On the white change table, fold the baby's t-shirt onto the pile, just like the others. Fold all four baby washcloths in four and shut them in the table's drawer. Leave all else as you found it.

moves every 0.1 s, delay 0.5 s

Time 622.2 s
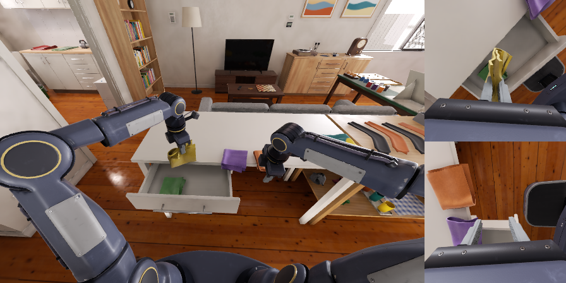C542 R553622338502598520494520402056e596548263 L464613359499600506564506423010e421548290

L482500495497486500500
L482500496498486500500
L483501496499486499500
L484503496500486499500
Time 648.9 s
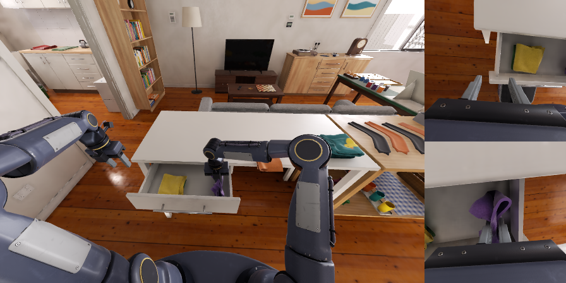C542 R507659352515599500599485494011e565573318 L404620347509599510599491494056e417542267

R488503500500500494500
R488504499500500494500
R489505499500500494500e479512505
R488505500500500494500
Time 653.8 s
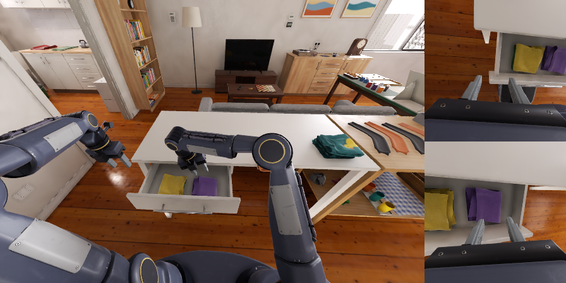C542 R491634350529595513594469516049e544567315 L405620347509599510599491494056e417542267

R532493495504485501503
R531497496504486499500
R531499497505486497500
R532500497506486496500
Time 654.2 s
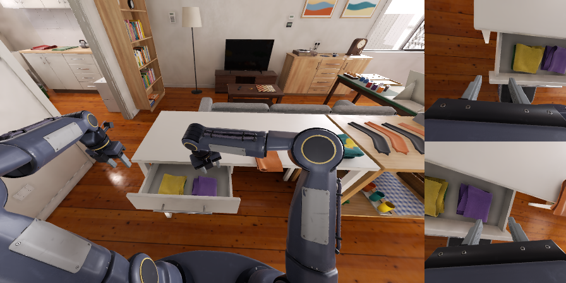C542 R504627348520595523591473533056e564557305 L405620347509599510599491494056e417542267

R533499497506486495505
R532499497507486495500
R531500497507486495500e519492466
R532500497506486495500
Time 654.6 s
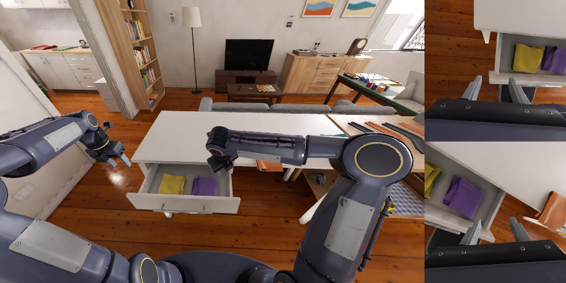C542 R517625346514593533581469550059e578552294 L404620347509599510599491494056e417542267

R532501498506486495505
R531501498506486496500
R529501497506486496500
R529501498506486495500
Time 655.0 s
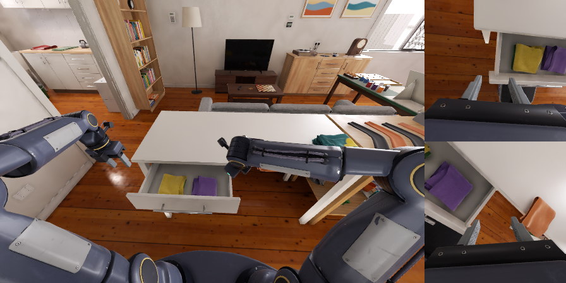C542 R533625345512588547563457564064e587548279 L404620347509599510599491494056e417542267

R528501499507486495505
R528503501508488494500
R529506502510491492500
R525509504509493492500
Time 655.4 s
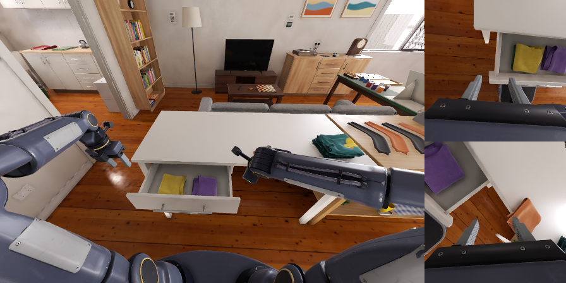C542 R546626345507582557545447572069e588543260 L404620347509599510599491494056e417542267

R521511504508494493500
R519512505507494494504
R518513506507494494500e519508512
R517514506507495494500e529514515
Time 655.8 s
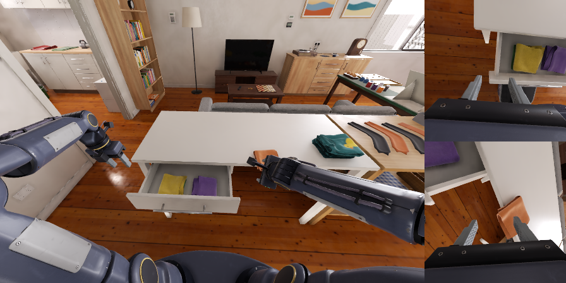C542 R557627346505575566529436571074e581539248 L404620347509599510599491494056e417542268

R517513507508495494500e534519514
R516512507508495494500e535522512
R512509505506496495500e529520509
R506504503e517512505
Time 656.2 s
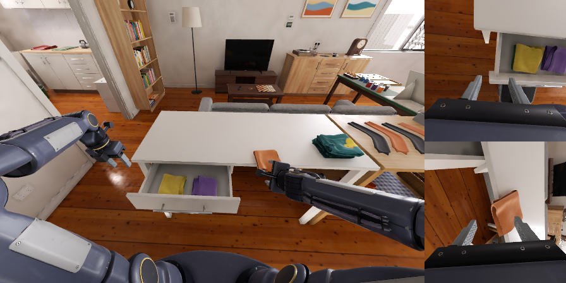C542 R567634348505566575514425565078e586541251 L404620347509599510599491494056e417542268

R501500500501499499500e505504502
R500500499e500500501
hold
hold
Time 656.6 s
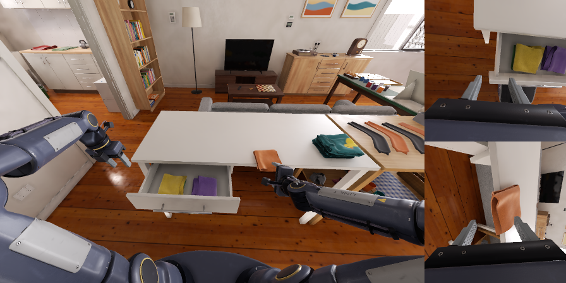C542 R572639351504559581505419558078e600550256 L404620347509599510599491494056e417542267

hold
R500499499
hold
R499499499
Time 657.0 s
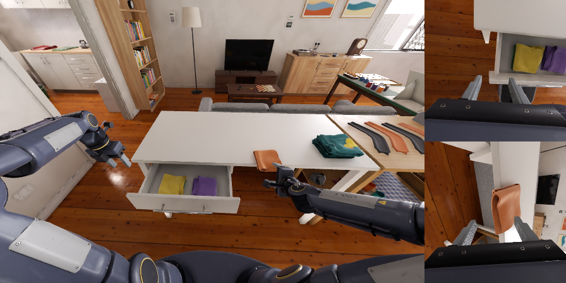C542 R573639351504558581503419558078e601551257 L404620347509599510599491494056e417542267

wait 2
R500501502
R500504506
R501507509501500500500
R501507511
R501506512
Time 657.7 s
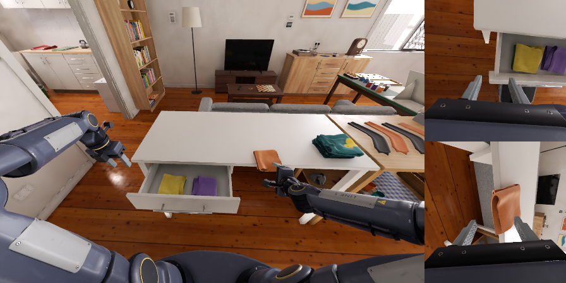C542 R573639351504558581503419558078e601551257 L404620347509599510599491494056e417542267

R500504512
R500502513
R501500513
R502500514
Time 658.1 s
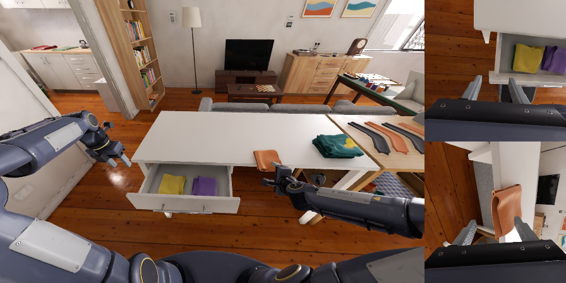C542 R573643356504557582503418557078e606555262 L404620347509599510599491494056e416542267

R501500513
R500500511
R500499508
R500499504
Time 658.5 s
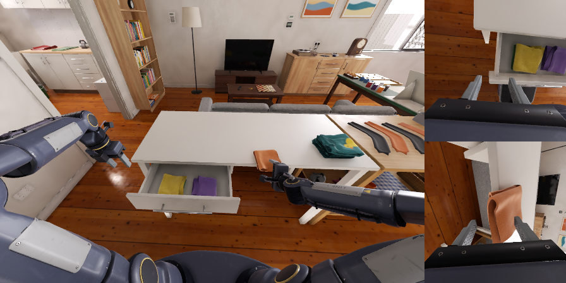C542 R573644362504557582503418557078e608559267 L404620347509599510599491494056e417542267

hold
hold
R500499499500500499484
hold
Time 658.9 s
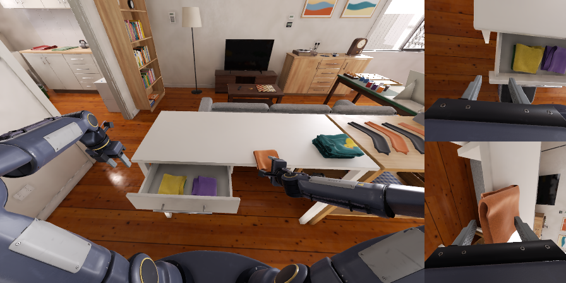C542 R573644367504557582503418557078e609561271 L404620347509599510599491494056e417542267

hold
hold
hold
hold
R500499499501500501482
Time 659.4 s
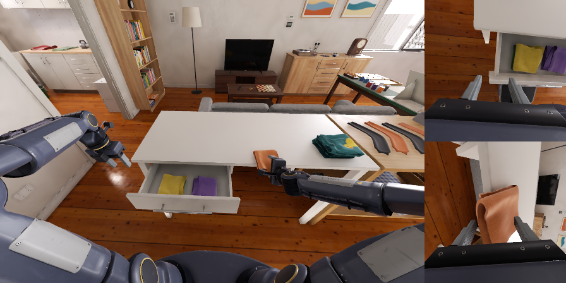C542 R573644367505557582503418557078e608561271 L404620347509599510599491494056e417542267

hold
R500499499500500500478
R500498499
R500498499
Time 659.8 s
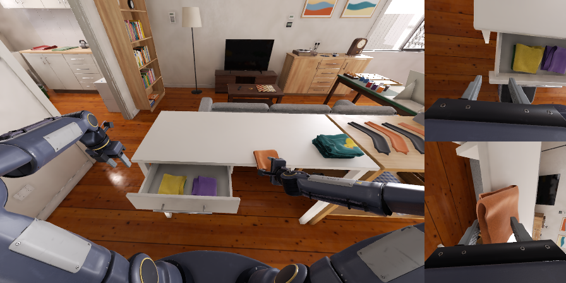C542 R573644367505557582503418557062e608561271 L404620347509599510599491494056e417542267

hold
R500499499500500500490
R500499499500500500490
R500500499500500500491
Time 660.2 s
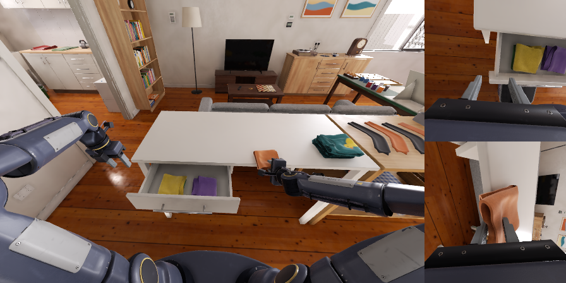C542 R573644367505557582503418557026e609561271 L404620347509599510599491494056e417542267

R500500499500500500491
R500500499500500500491
hold
R500500499500500500492
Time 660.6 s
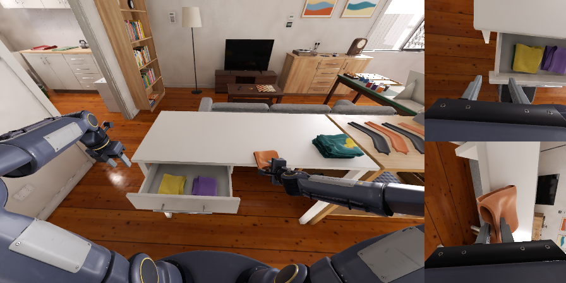C542 R573643367505557582503418557019e608560271 L404620347509599510599491494056e417542267

R500500499500500500492
R500500499499500500492
hold
R500501498500500500493
R500501498500501500493
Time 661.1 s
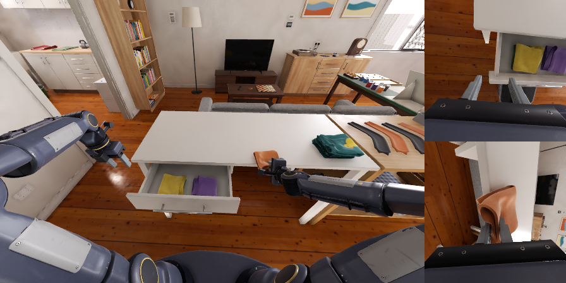C542 R573643367505557582503418557015e609561271 L404620347509599510599491494056e417542267

R500501499499501501495
R500501499499500501495
R500501498499500500495
hold
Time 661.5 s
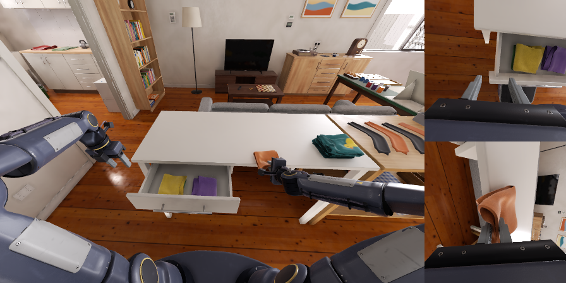C542 R573643367505557582503418556011e609560271 L404620347509599510599491494056e417542267

hold
R501495499497500500500
R501489498493500500500
R500484498491500501500
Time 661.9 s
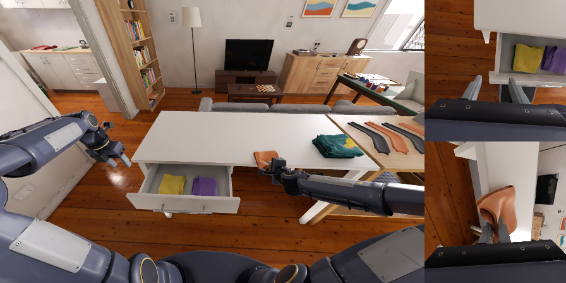C542 R573643367505557582503418557010e608560271 L404620347509599510599491494056e417542267

R500480499491500501500
R501479499492500501500
R500481499492500501500
R500485498491500501500
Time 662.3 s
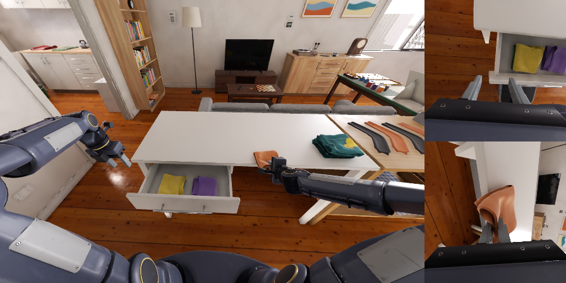C542 R573641367505561579503421561010e604556269 L404620347509599510599492494056e416542267

R499487498489500500500
R498487497487500501500
R497486496485500501500
R496486496485500501500
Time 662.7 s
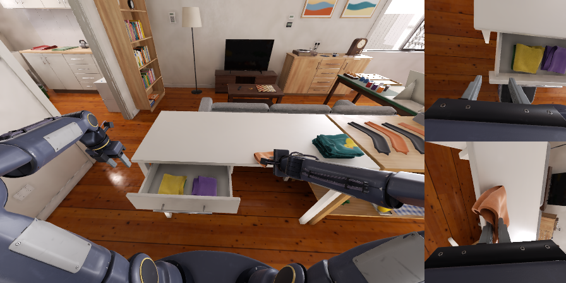C542 R574632367504571570504430571010e593546264 L404620347509599510599491494056e417542267

R495487496486500502500
R495488496486501502500
R494488496487504502500
R492487495489508503500
